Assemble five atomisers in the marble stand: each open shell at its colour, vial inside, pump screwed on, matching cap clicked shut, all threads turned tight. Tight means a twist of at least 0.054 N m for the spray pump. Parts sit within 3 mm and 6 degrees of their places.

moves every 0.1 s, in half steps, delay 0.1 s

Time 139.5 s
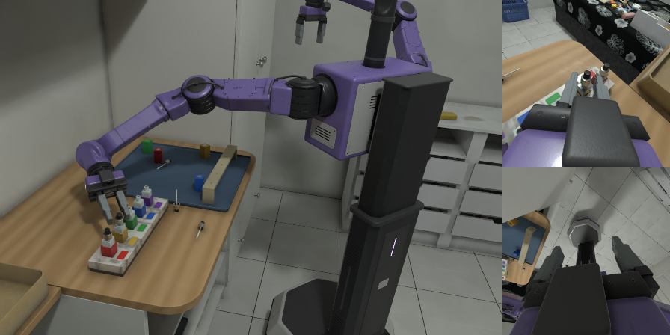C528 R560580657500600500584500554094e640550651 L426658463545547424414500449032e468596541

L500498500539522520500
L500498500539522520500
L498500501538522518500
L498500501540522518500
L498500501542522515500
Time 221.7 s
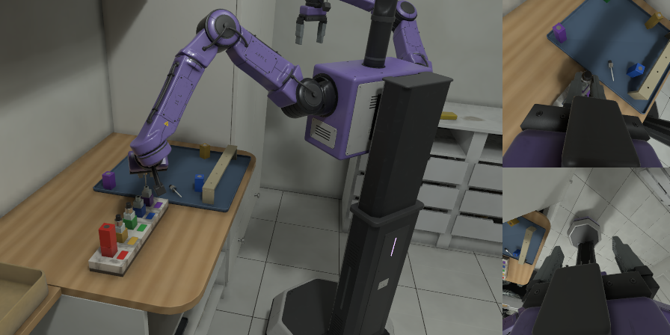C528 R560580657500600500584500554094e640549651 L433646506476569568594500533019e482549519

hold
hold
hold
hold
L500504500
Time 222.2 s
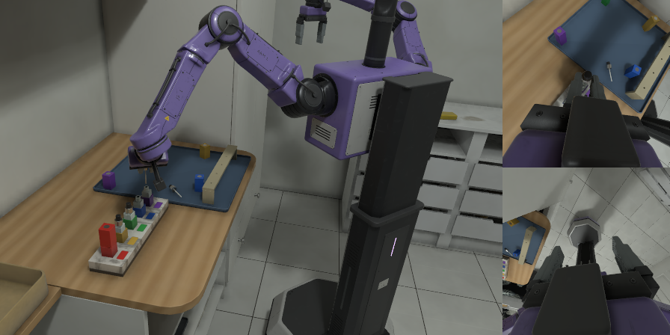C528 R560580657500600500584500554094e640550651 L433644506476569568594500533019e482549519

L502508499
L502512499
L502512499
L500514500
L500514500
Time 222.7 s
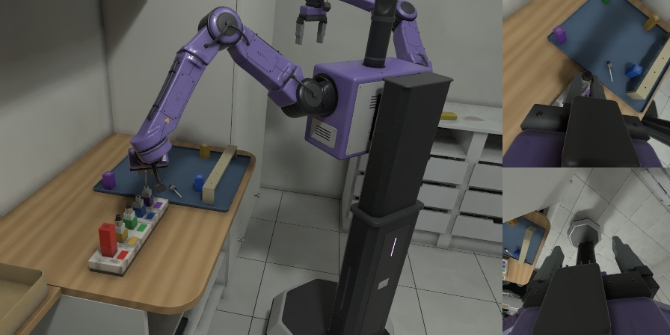C528 R560580657500600500584500554094e640550651 L433646506476569568594500533019e481550518

L500514500
L500514500
L499514498
L499516498
L502516499
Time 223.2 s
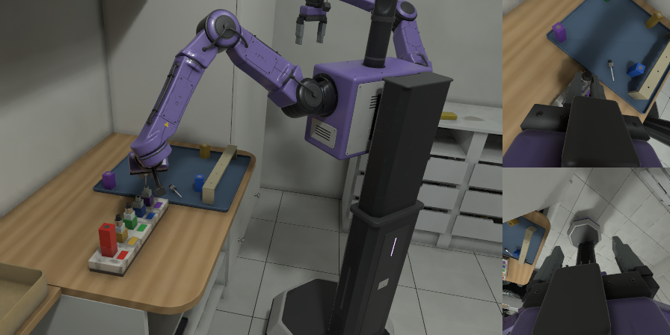C528 R560580657500600500584500554094e640550651 L433649506476569568594500533019e481551517

L502500499
hold
hold
hold
hold
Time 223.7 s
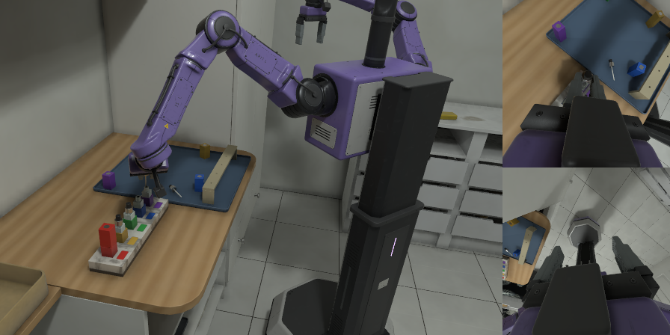C528 R559580657500600500584500554094e640550651 L433649506476569568594500533019e481551517

hold
L502480499
L500468500
L500466500
hold
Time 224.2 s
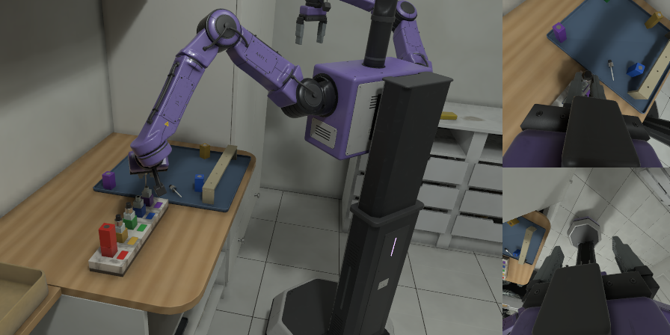C528 R560580657500600500584500554094e640549651 L433646506476569568594500533019e482549518

hold
hold
hold
hold
L501504502
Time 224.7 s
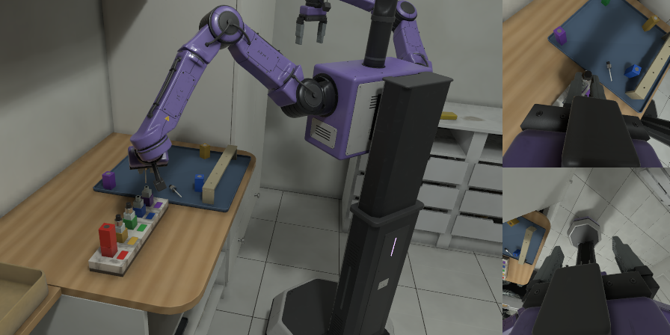C528 R560580657500600500584500554094e640550651 L433644506476569568594500533019e482549518

L502508501
L502512501
L502512499
L500514500
L500514500
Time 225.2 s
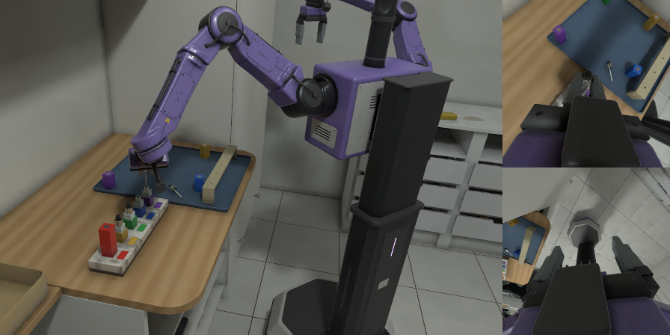C528 R560580657500600500584500554094e640550651 L434646506476569568594500533019e482550518

L500514500
L500514500
L500514500
L500516500
L500516500
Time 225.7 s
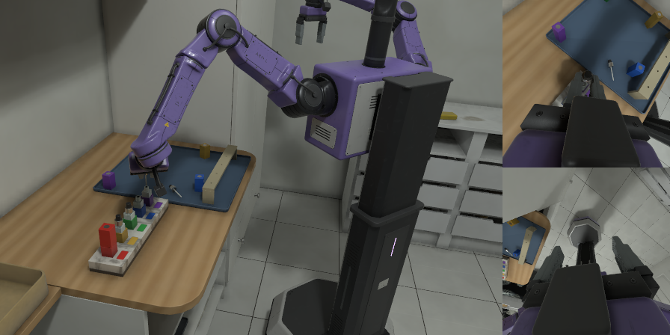C528 R560580657500600500584500554094e640550651 L433649506476569568594500533019e481551517

L500500500
hold
hold
hold
hold
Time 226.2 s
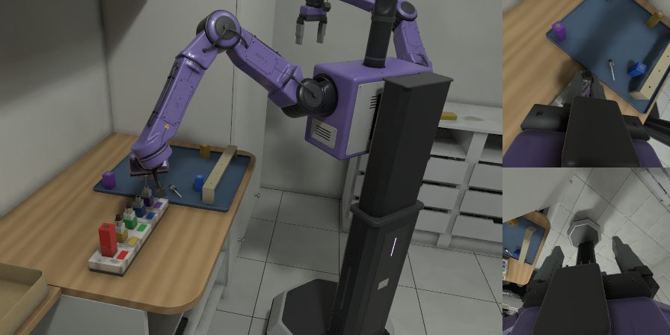C528 R560580657500600500584500554094e640550651 L433649506476569568594500533019e481551517

hold
hold
L500496500
L500482500
L502466499
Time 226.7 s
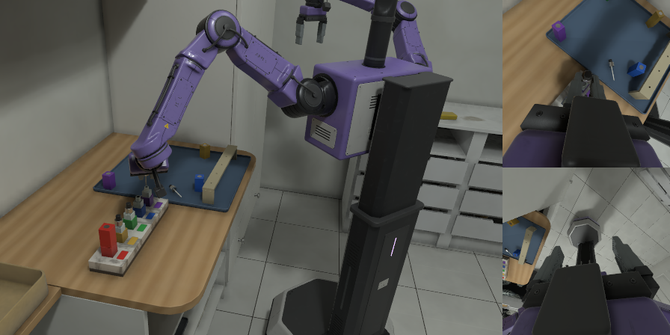C528 R560580657500600500584500554094e640550651 L433649506476569568594500533019e481551517

L502468499
L502478499
hold
hold
hold
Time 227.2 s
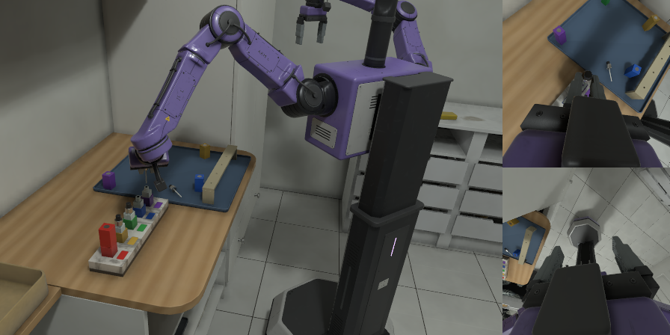C528 R560580657500600500584500554094e640550651 L434645506476569568594500533019e483548518

hold
L500502500
L502506499
L499512498
L499514498
L500514500
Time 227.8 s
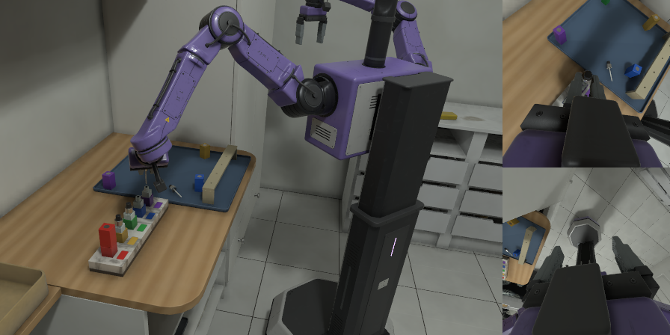C528 R560580657500600500584500554094e640550651 L433646506476569568594500533019e482549517

L500514500
L500514500
L500514500
L500516500
L502516499
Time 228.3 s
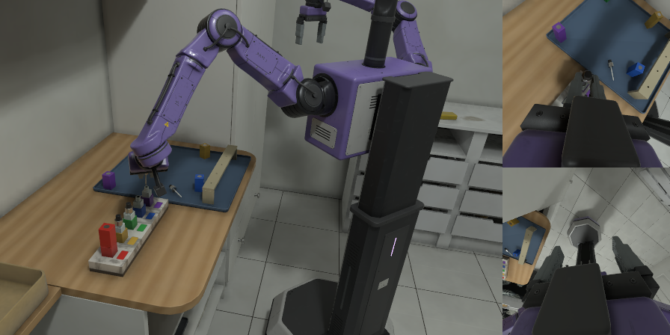C528 R560580657500600500584500554094e640550651 L433649506476569568594500533019e481551516

L502516499
L500500500
L500498500
L498498501
hold
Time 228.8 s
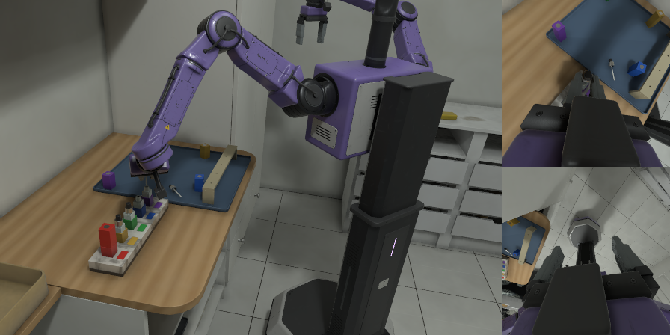C528 R560580657500600500584500554094e640550651 L433650506476569568594500533019e481551516

hold
hold
L502484499
L500470500
L500470500
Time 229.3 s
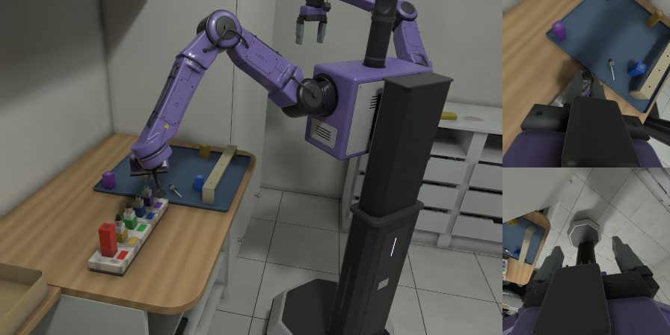C528 R560580657500600500584500554094e640549651 L433649506476569568594500533019e482550516

hold
hold
L500498500
hold
hold
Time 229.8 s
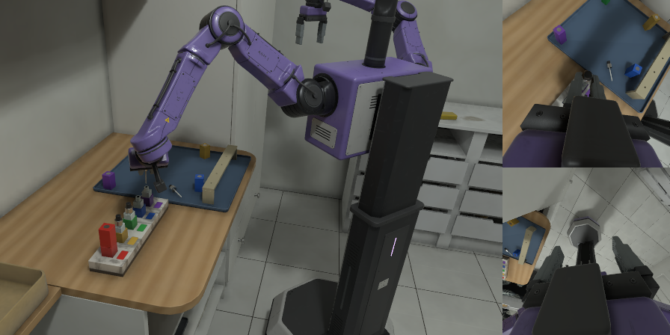C528 R560580657500600500584500554094e640549651 L433645506476569568594500533019e483549517

L502500499495500497500
L503500497489500497500
L503502497484500494500
L503502497484500494500
hold
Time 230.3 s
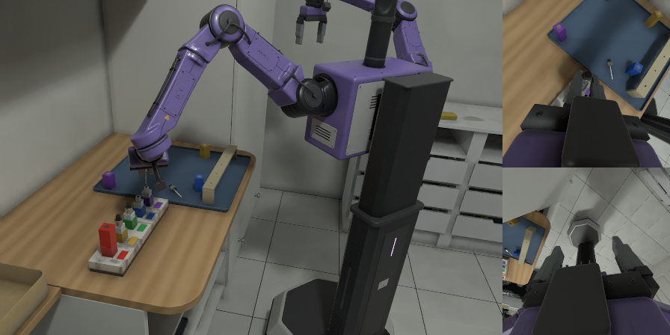C528 R560580657500600500584500554094e640549651 L434645506477573564594500533019e483548521

hold
hold
hold
hold
L500502500
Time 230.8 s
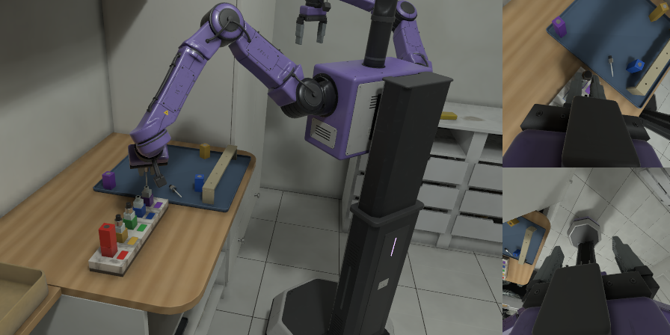C528 R560580657500600500584500554094e640549651 L434646505478576562594500533019e483548522

L500504500
L500508500
L499510498
L499512498
L500514500
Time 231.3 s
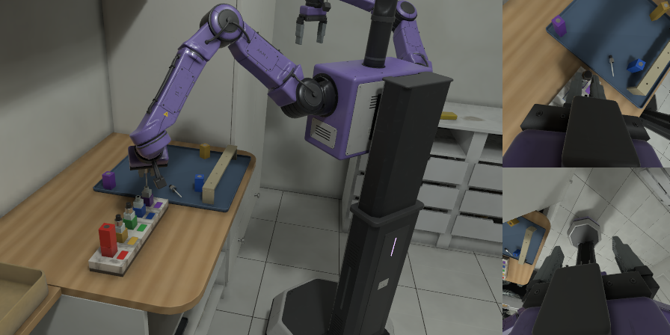C528 R560580657500600500584500554094e640550651 L434647505478576562594500533019e482548521

L500516500
L500516500
L500516500
L500514500
L500514500498500501500
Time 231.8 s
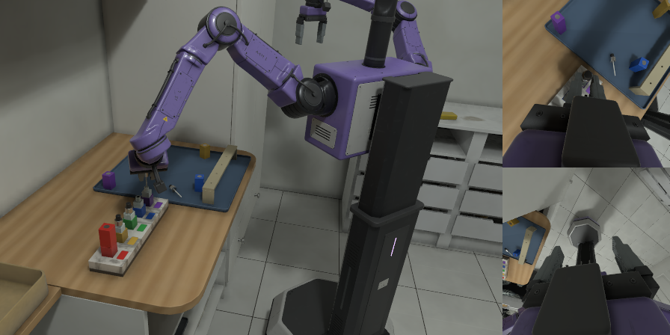C528 R560580657500600500584500554094e640550651 L434650505478576562594500533019e481550520

L500514500
L500516500
L500516500e492512500
L500516500e492512500
L500514500e492512500
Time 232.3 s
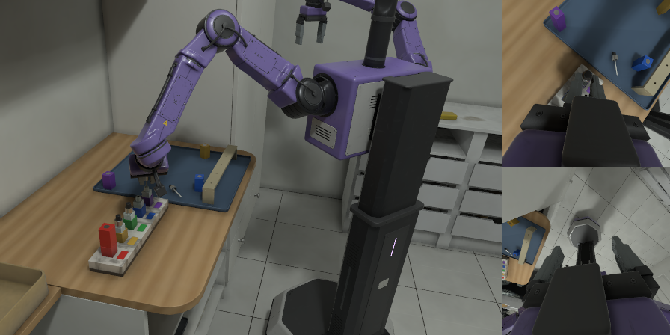C528 R560580657500600500584500554094e640550651 L434653505478576561594500533019e480552520

L500514500
L500514500
L500516500
L500516500
L500516500
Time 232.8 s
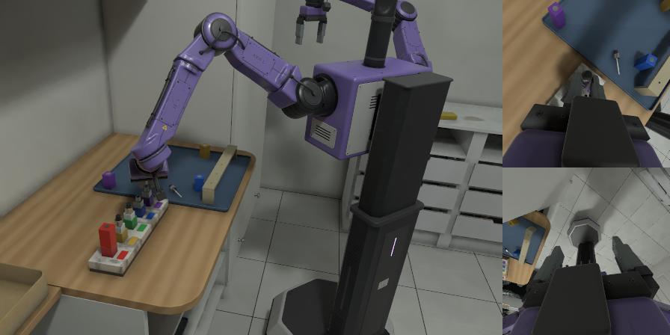C528 R560580657500600500584500554094e640550651 L434656505478576561594500533019e479554519

L500516500
L502516499
L502516499
L502512499
L500500500
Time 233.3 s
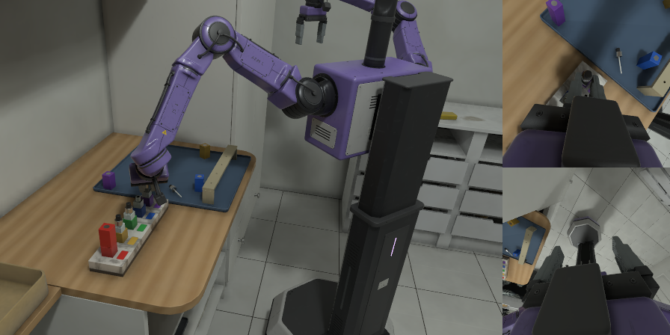C528 R560580657500600500584500554094e640549651 L434659505478576561594501533019e478555518

L500498500
hold
hold
hold
hold
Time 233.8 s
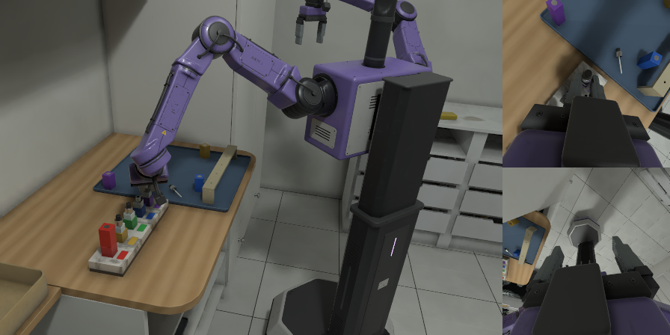C528 R560580657500600500584500554094e640550651 L433659505478576561594500533019e478555519

L500498500500500500513
L500500500
hold
hold
hold
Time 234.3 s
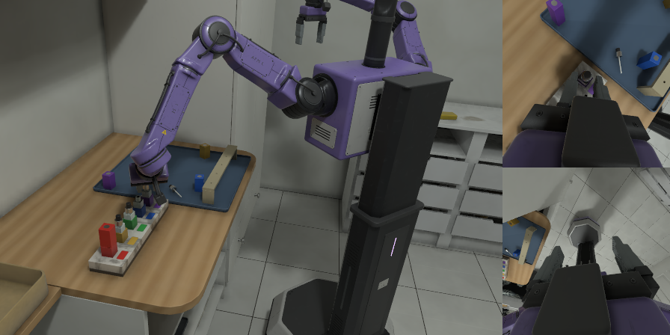C528 R560580657500600500584500554094e640550651 L434659505478576561594500533032e478555519

L500498500496498499500
L500498500488494495500
L499498502479488491500
L499498504470484488500
L499496504465480485500
L499496504462480484500
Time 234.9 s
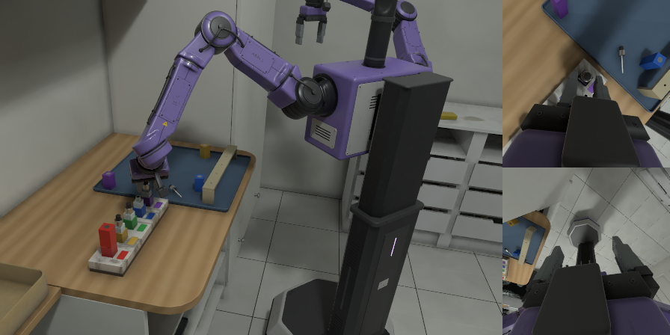C528 R560580657500600500584500554094e640550651 L433659505478584551592500539032e479553525

L499496502464478481500
L499496502463478479500
L499496502463478477500e510518597
L499496502463480477500
L501496504464480477500
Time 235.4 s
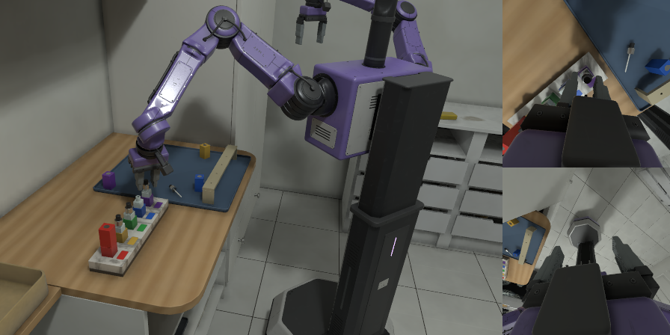C528 R560580657500600500584500554094e640549651 L433658506486597522584500554032e482553547

L501496502466480476500
L501496502471482477500
L501496502476482480500
L500496500486454485500e504528538
L500498500492414492500
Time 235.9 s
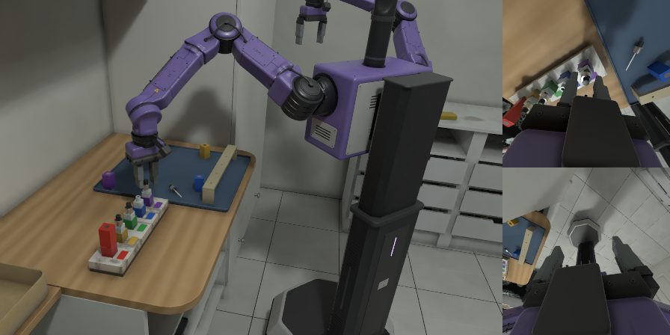C528 R560580657500600500584500554094e640549651 L433657507499600502575500566032e483559559

L500500500497378497500e500516515
L500500500500360500500
L500500500500354500500e497510505
L500498500500354500500
L500500500500388500500
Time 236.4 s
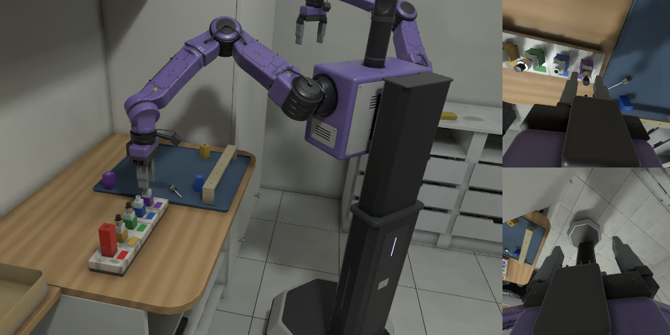C528 R560580657500600500584500554094e640550651 L433657507500600500496500600032e483562561

L500498500500432500500
L500500500
hold
hold
hold
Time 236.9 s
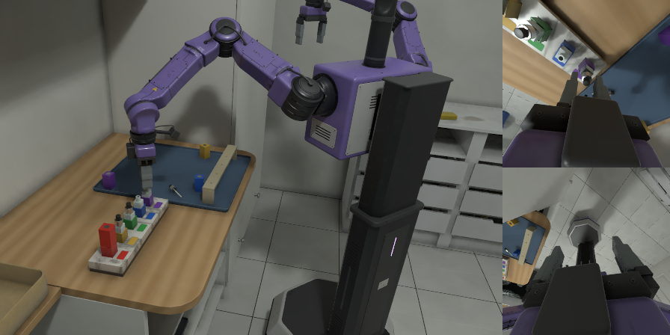C528 R560580657500600500584500554094e640550651 L433657507500600500467500594032e483562561

L500510500e497510503
L498520501500500500479e492516502
L498522501
L498514501
hold
hold
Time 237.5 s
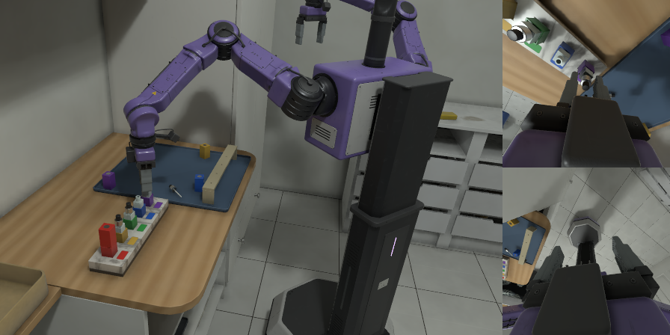C528 R560580657500600500584500554094e640549651 L433660507500600500467500594032e482564561

hold
hold
hold
L500500500500506500500
L500500500500542500500
L500500500500582500500e501496498
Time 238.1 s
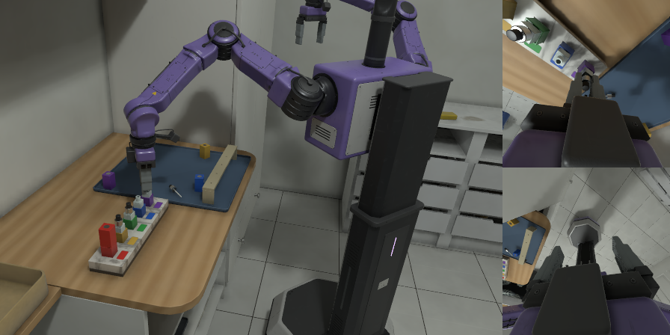C528 R560580657500600500584500554094e640549651 L433660507500600500471500596018e482564561

L500500500500616500500
L500500500500630500500e501496498
L500500500500636500500
L500500500500636500500e499496496
L500500500500636500500
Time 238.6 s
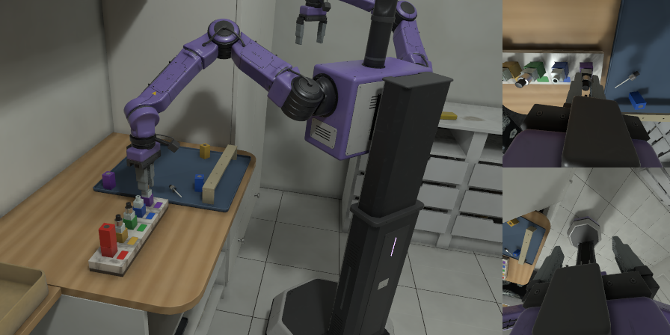C528 R560580657500600500584500554094e640550651 L433660507500600500552500585018e482563560

L500500500500636500500e501494498
L500500500500638500500
L500500500500638500500e500494494
L500500500500638500500
L500500500500636500500e500494494
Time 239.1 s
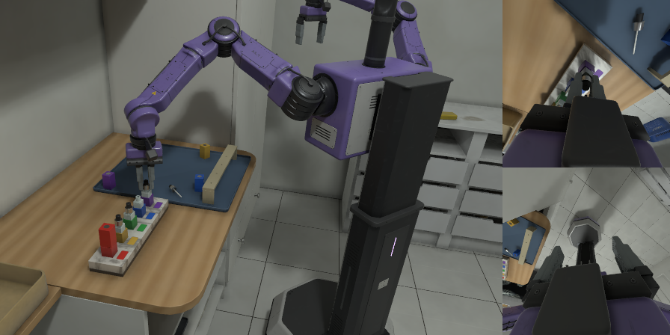C528 R560580657500600500584500554094e640550651 L433660507500600500600500508018e482561559

L500500500500636500500
L500500500500630500510e500492494
L500500500500596500508
L500500500
hold
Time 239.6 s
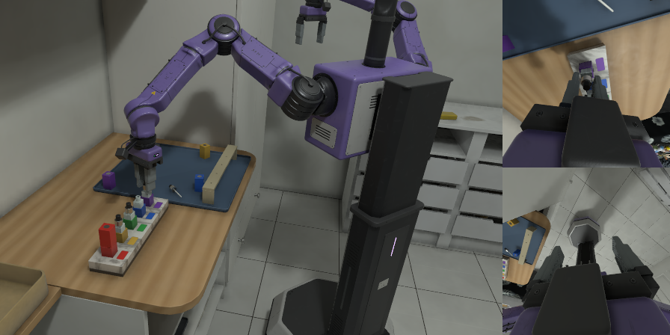C528 R560580657500600500584500554094e640549651 L433660507500600500577500436026e482560557

L500500500500498500500
L500500500500456500500
L500500500500410500500e500508508
L500500500500372500500
L500498500500356500500e499514513
